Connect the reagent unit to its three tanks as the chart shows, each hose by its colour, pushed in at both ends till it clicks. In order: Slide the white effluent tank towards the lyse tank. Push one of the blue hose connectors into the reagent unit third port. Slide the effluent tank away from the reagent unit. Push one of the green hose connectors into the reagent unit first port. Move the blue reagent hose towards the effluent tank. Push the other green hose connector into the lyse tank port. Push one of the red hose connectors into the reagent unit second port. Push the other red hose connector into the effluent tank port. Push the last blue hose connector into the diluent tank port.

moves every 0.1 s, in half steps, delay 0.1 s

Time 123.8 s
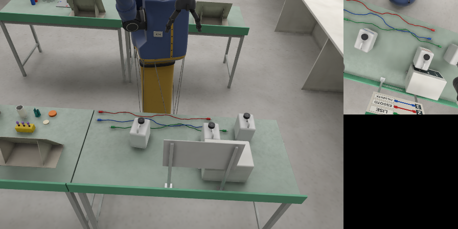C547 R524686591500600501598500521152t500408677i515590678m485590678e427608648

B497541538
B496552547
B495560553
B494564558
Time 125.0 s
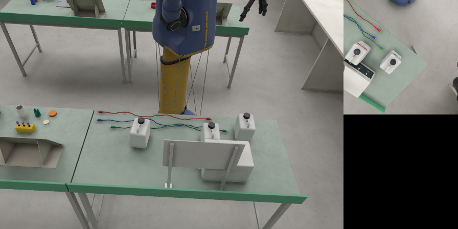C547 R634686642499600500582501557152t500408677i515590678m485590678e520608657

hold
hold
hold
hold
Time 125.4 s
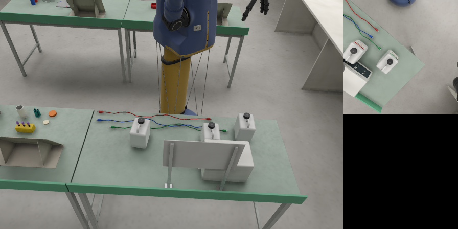C547 R635686643500600501582500558152t500408677i515590678m485590678e522608658

hold
hold
hold
hold
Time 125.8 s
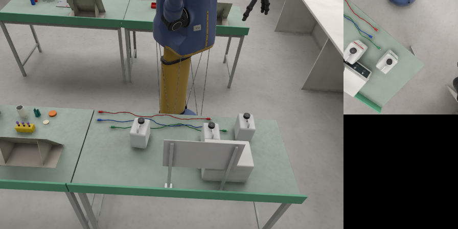C547 R636686644499600501582500558152t500408677i515590678m485590678e523608658

hold
R499498504
hold
hold
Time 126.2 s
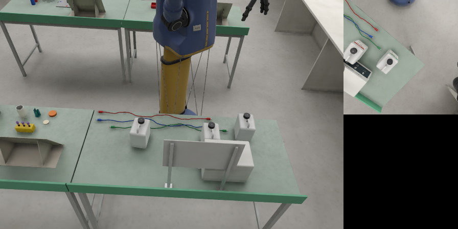C547 R635686643500600501582500558152t500408677i515590678m485590678e523608658

hold
hold
hold
hold
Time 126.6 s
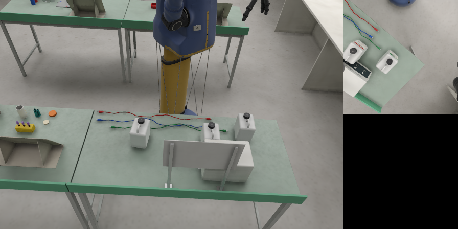C547 R636686643500600501582500558152t500408677i515590678m485590678e523608658

hold
hold
R497518495t500502500i500498500m500498500e494504491
R489540484500502500500t500511500i500489500m500489500e483512472
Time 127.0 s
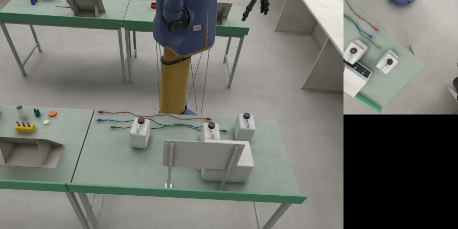C547 R635686643500600501582500558152t500408677i515590678m485590678e522608657

R478562467500504500500t500508503i500494502m500494502
R470578455500506500500t500501499i500499499m500499499
R465592448500510500500t500501499i500497499m500497499
R466598446500512500500t500501498i500498499m500498499e467546418
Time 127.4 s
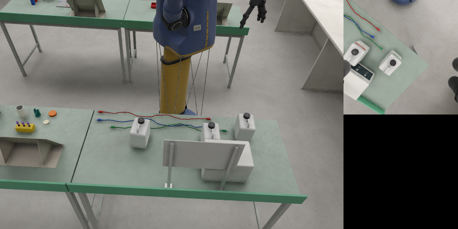C547 R631698636499600501583500555145t500416678i515584679m485584679e518612648

R465602448498514500500t500503499i500497499m500497499e466548424
R465600450498514500500t500509503i500493502m500493502e468550426
R465602450498514500500t500521504i500483503m500483503e470554427
R464600446500516500500t500502501i500497501m500497501e471554431
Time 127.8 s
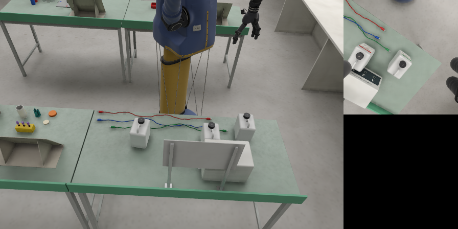C547 R624720624499600501588500547136t500420677i515579678m485579678e512622632

R464602444500516500500t500493497i500506498m500506498e472556435
R464600444498514498500e474556438
R464602444498514500500e475558440
R464600446498516500500e479558443
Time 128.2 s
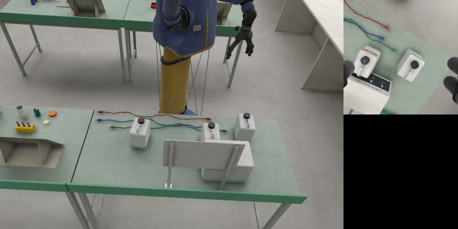C547 R616742611499600501593500537134t500421677i515577679m485577679e507633619

R464602446498516500500t500499500e478560445
R464600446498516500500e478558449
R464600446498514500500e481560451
R464600446498516500500e481562451
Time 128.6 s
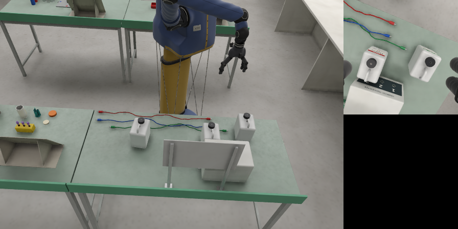C547 R608767597499600501597500525138t500419676i515579678m485579678e503648605

R464600446498516500500e483564454
R464602446498514500500e482566456
R464602446498514500500e484566458
R464600444498516500500e483564460
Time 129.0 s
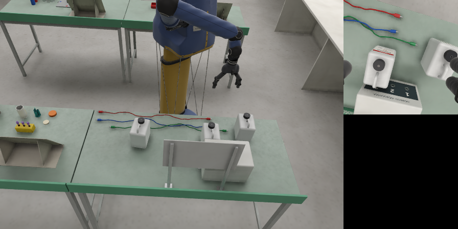C547 R600789585499600501599501514138t500419677i515579678m485579678e500660596

R464600444498516500500e485566460
R464600444498514500500e487568463
R466600446498514500500e489568465
R466600446498514498500
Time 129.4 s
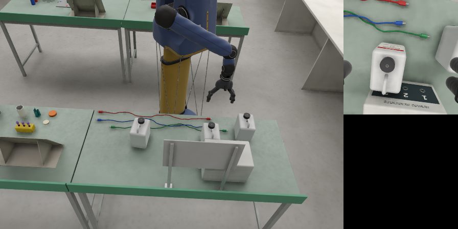C547 R594808574499600501600501505138t500419677i515579678m485579678e499670591

R471588453496510497500e476586465
R475576460496508499500e468598465
R481558472e469594469
R487540481498502500500e476574479
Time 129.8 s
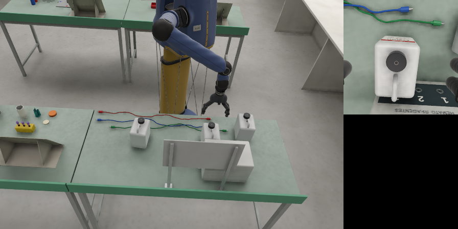C547 R587827564500600501600500496138t500419677i515579678m485579678e495687584

R493518493e486542489
hold
R503494505
hold
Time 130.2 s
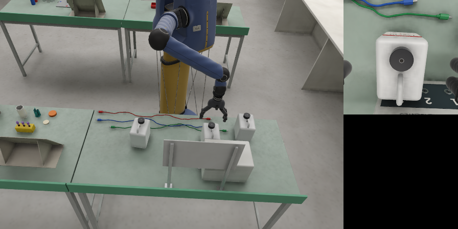C547 R585833561500600500600500495138t500419677i515579678m485579678e491696581

hold
hold
R501496504
hold
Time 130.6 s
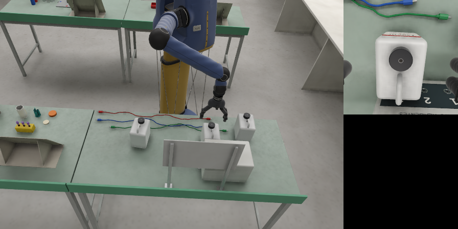C547 R586833561500600500600500495138t500419677i515579678m485579678e491696581

hold
hold
R501510496e498532491
R499526485e491556486
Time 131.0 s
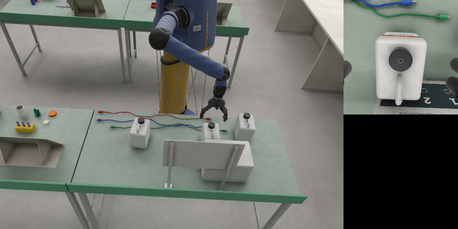C547 R586834560500600500600500496138t500419677i515579678m485579678e491698581

R497546473e489580482
R497558465e497576483
R497568465500502500500e507560487
R498566469e518546489
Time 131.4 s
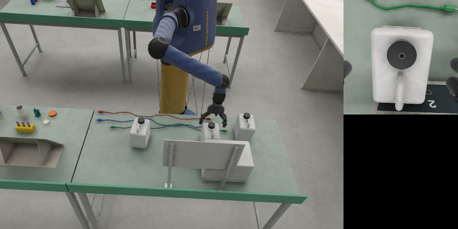C547 R585844554500600500600500495138t500419677i515579678m485579678e490709578

R501566476e516542491
R500568480
R499562485e510554492
R500550492e497562493
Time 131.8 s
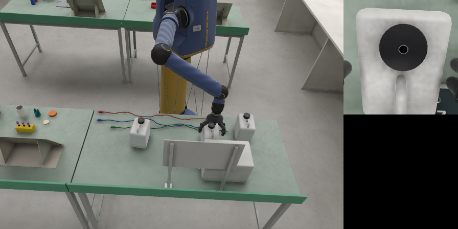C547 R585859549499600501600501495138t500419677i515579678m485579678e494718576

R498536498
R498524500
R502510502
hold
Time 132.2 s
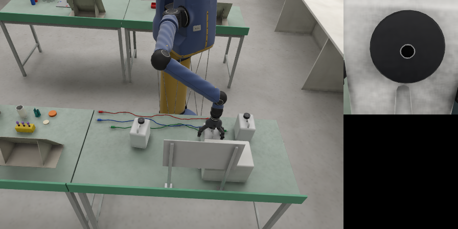C547 R585866547500600500600500495138t500419677i515579678m485579678e495726575

hold
hold
Rt500505500i500495500m500495500
Rt500506500
Ri500495500m500495500
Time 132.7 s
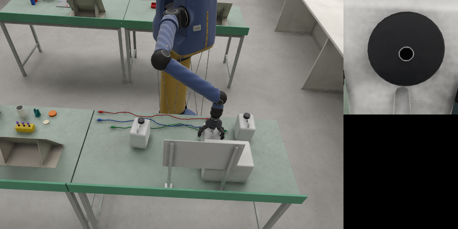C547 R585866547500600500600500495136t500420677i515578678m485578678e495727575

Rt500502500i500495500m500495500
Rt500501500i500494500m500494500
Rt500502500i500494500m500494500
Rt500503500i500494500m500494500
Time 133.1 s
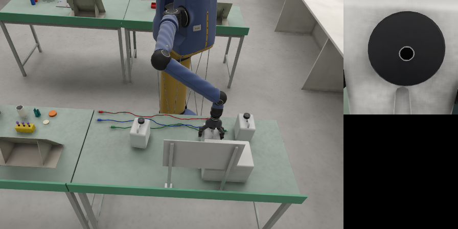C547 R585867547500600500600500495122t500425677i515570678m485570678e495727575

Rt500504500i500494500m500499500
Rt500504500i500499500
Rt500504500
Rt500504500
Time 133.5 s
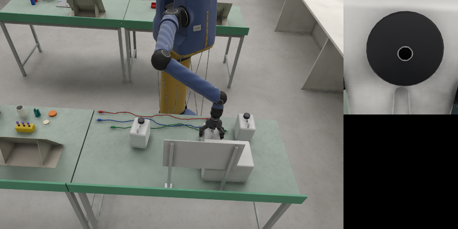C547 R585867547500600500600500495115t500430677i515568678m485569678e495727575

Rt500504500
hold
Ri500495501m500495501
Rt500511501i500487501m500488501
Rt500520500i500481501m500481501
Rt500523500i500480501m500481501
Rt500524500i500480501m500480501
hold
Rt500523500
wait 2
R507498504
R516498503
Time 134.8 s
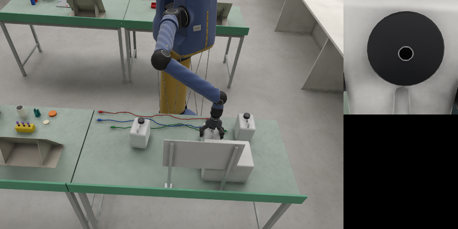C547 R585866547500600500600500495110t500434677i515566678m485567678e495727575

R530498502
R542498502
R556498503
R563498502
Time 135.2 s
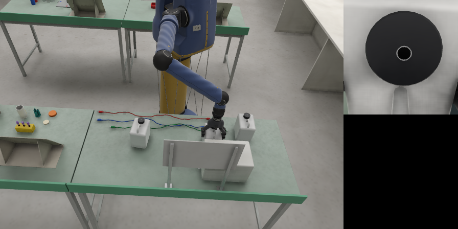C547 R591867547500600500600500495110t500433677i515565678m485566678e502728574

R565498503e564504496
R565498503
R565496503
R565496503
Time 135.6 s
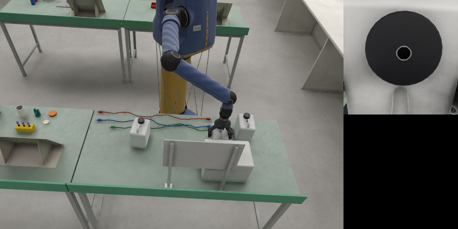C547 R603867547500600500600500495110t500433677i515565678m485566678e513728574

R557498501
R551498502
R536496503
R525498505
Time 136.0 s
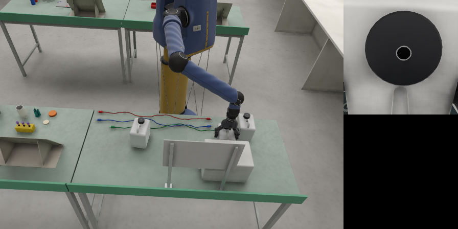C547 R613867547500600500600500495110t500433677i515565678m485566678e521729574

R514498503
hold
hold
R502496502
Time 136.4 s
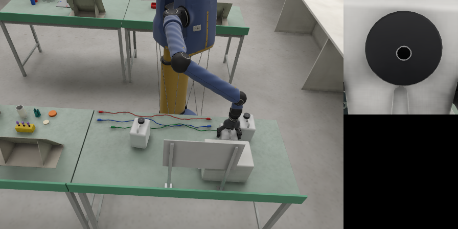C547 R616867547500600500600500495110t500433677i515565678m485566678e523730574

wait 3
Rt500521500i500485500m500485500
R504498503t500509501i500494501m500494501
R505498505t500499500i500501500m500501500
Rt500498500i500502500m500502500
Rt500498500i500503500m500503500
R504496503t500497500i500504500m500504500
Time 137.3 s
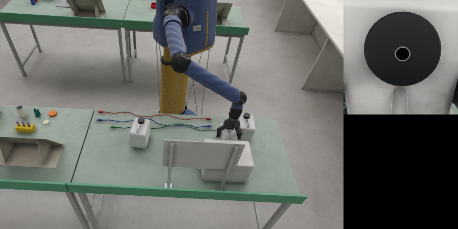C547 R616867547500600500600500495115t500429676i515567678m485567678e524730574

Rt500493500i500508500m500508500
Rt500493500m500506500
hold
Rt500499500
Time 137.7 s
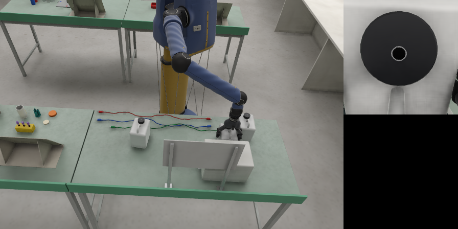C547 R616867547500600500600500495129t500422676i515574678m485574679e524730574

Rt500501500
hold
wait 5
R499490504
R499482504
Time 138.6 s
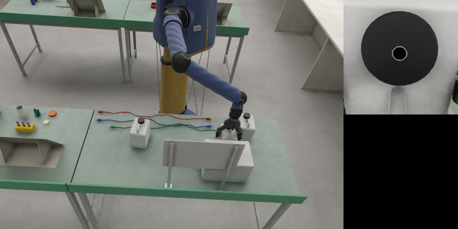C547 R616866547500600500600500495129t500422676i515575678m485575679e524729575

R501464506
R500448508
R501432515
R501424525e491462502
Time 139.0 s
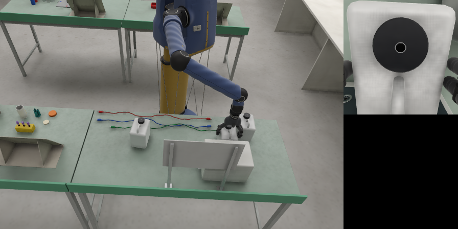C547 R616857548500600500600500495129t500423676i515575678m485575679e521724575

R501422535e489458504
R504426542e489462504
R504438544e489470504
R505450538
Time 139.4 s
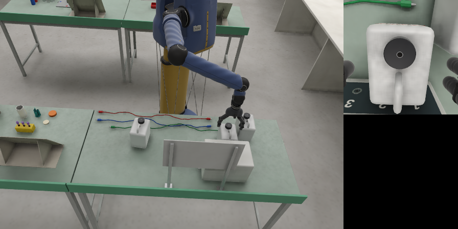C547 R617842556500600499600499495129t500423676i515575678m485575678e517715575

R501472525
R502486511
hold
hold
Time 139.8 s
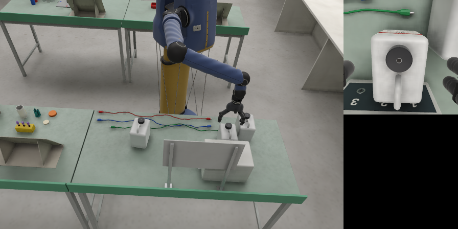C547 R617838558500600500600500495129t500423676i515575678m485575678e517714576

R487500524500496500500t500503501i500498500m500499500
R473502544500488498500t500512501i500490500m500490500
R460508557500470498500t500512500i500489500m500489500
R455516562499450496500i500489500m500489500e453502501
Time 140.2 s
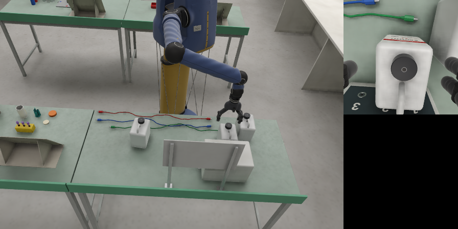C547 R612840565501600500600499505112t500432677i515567678m485567678e511714576

R457526565499432496500t500505500i500489500m500489500e455502501
R457530561499422496500t500504500i500489500m500489500e457506502
R463532554499420496500t500506500i500489500m500489500e457508502
R463532554497420495500t500508500i500488499m500489499e459510502
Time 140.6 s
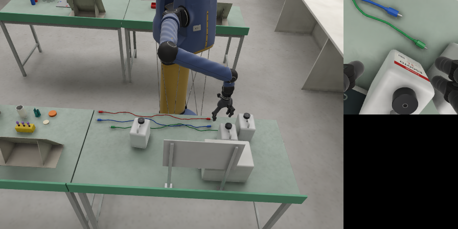C547 R604845576504600500587497549096t500437677i515555678m485556678e504714576

R463532552497420495500t500509499i500488493m500488493e459510502
R463532552497418495500t500509500i500488488m500488488e459510502
R468534549495418495500t500508500i500488484m500487484e463528501
R475536544493418495500t500511492i500489489m500489489e455548499
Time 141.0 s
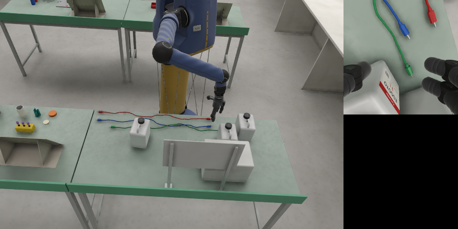C547 R595854587508600501538497593065t500449677i515537666m485537666e494716576

R483548533493420495500t500512487i500490494m500490494e472550498
R491560527493424495500t500512484i500492498m500492498e488542498
R498570518495442497500t500511489i500495499m500495499e499550496
R502576513496464497500t500508495e499572496
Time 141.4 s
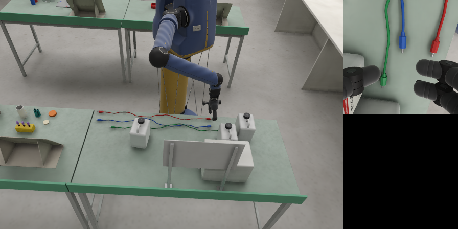C547 R593864592511599501490500599041t500464662i515527660m485527660e492723576

R501566506498482498500t500506499e495568497
R499546504t500505500
R499524504t500497503i500496499m500496499
R499504504t500502500i500499500m500499500
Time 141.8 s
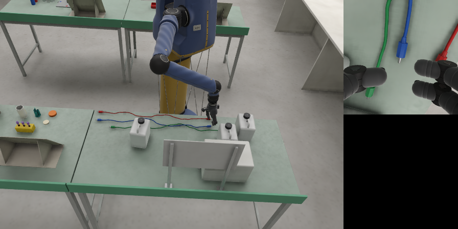C547 R593877593511599502478501598032t500471660i515525660m485525660e492735575

R502496502498500500500
Ri500502500
R500498502m500501500
R491508502i500501500
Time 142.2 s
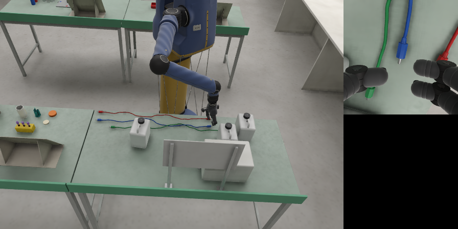C547 R593877593511599501478501598030t500473659i515525660m485525660e492735575

R481522502500500498500
R477542502499498496500
R475556501499498494500
R484556501499498494500
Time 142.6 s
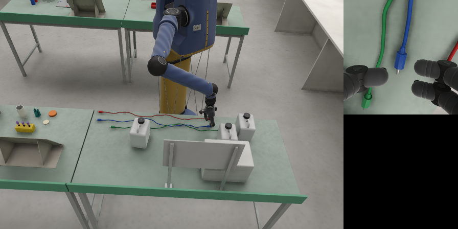C547 R589884593513599501477502597030t500473659i515526660m485525660e489738576

R494546501e491530502
R500532502e506516499
R502520502e504516501
R502512502e498514502
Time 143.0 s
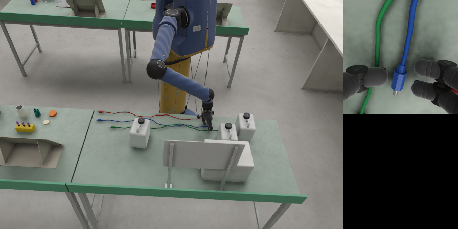C547 R588893592515599501476502597030t500473659i515526660m485525660e488745576

R499508504e496510501
Re500502500
hold
R500502502
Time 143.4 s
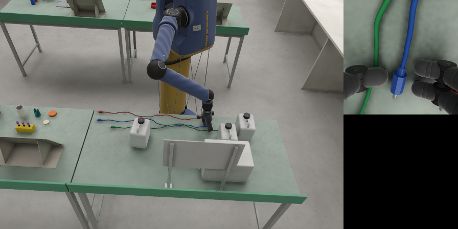C547 R588894593515599501476503597030t500472659i515525659m485525660e488746576

Ri500501502
Rt500505500i500497502m500496500
Ri500496501m500495500
Rt500505500i500496501m500495500
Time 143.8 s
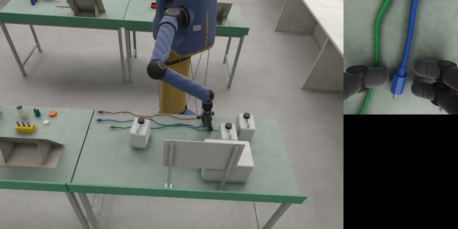C547 R588894593515599501476502597027t500474659i515524659m485524660e488745576

Rt500504500i500496501m500495500
Ri500496501m500495500
Rt500498500i500496501m500495500
Ri500496501m500495500
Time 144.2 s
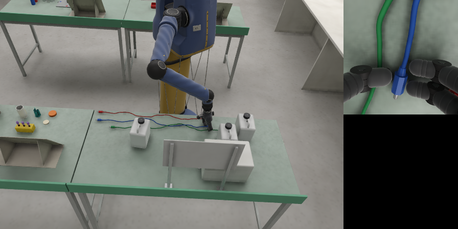C547 R588894592515599501477503597018t500477659i515518659m485517660e488746576

Ri500496501m500495500
Ri500496501m500495500
Ri500496501m500495500
Ri500496501m500495500
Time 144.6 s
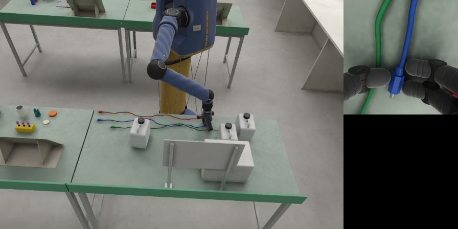C547 R588895593515599501476502597014t500476658i515513659m485511660e488746576

Ri500496501m500495500
Ri500496501m500501500
Ri500496500
Ri500496500
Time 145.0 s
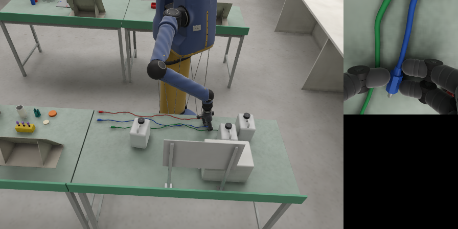C547 R588894593515599501476502597012t500475658i515510660m485510661e488746576

Ri500496500
Ri500496501
Rt500504500i500501500m500499499
Rt500512496i500496497m500493496
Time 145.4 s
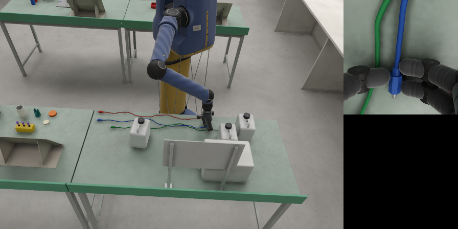C547 R588895593515599501476502597011t500475658i515507660m485511660e488746576

Rt500519492i500490494m500487493
Rt500522488i500485491m500483490
Rt500521488
Ri500484491
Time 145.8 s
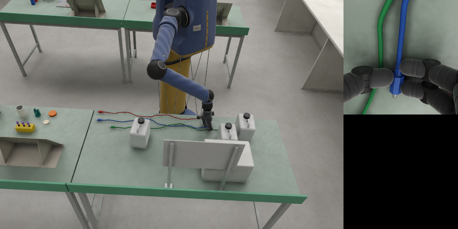C547 R588895592515599501477503597007t500480658i515508659m485511660e488746576

hold
Rm500482490
R499496504
R499478504
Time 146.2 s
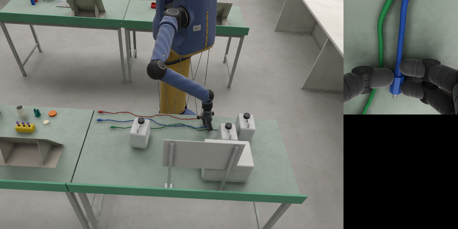C547 R588895592515599501476503597007t500480658i515508659m485511660e488746576

R498454502500504500500
R496426491501512496500t500518490i500486492m500484491
R491412482503524495500t500516492i500487493m500485492
R489420463504544489500t500518490i500485492m500484491
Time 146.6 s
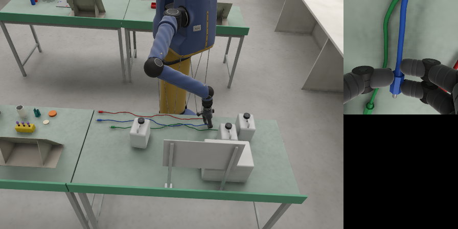C547 R587882590518598500485502599007t500480658i515508660m485511661e480740577

R487442451507560485500t500520488i500483490m500482489e420488521
R488462438510570480500t500521488m500481489e419502527
R489472435513572478500e425510528
R488482436516572479500i500483489e427514526
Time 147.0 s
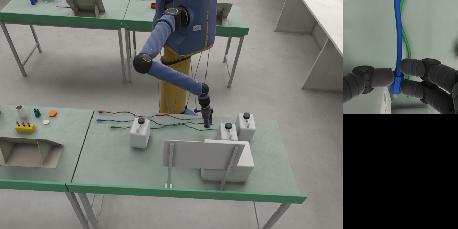C547 R585872578529596496532495595006t500480659i515508661m485511661e464738582

R488484438519570477500t500521487i500482489e429522529
R490482437519570475500e433522529
R488486438520568473500e441522529
R488486438522568472500e446516528
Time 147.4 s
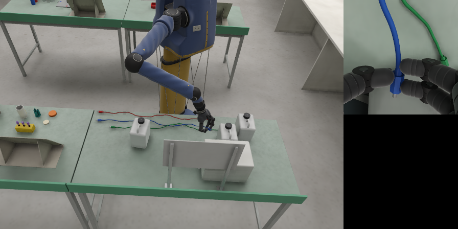C547 R583870566540591492568477570006t500480659i515508661m485511661e454742586

R489490435526566473500
R495496432528564471500
R502508429526560473500
R515524434521546478500
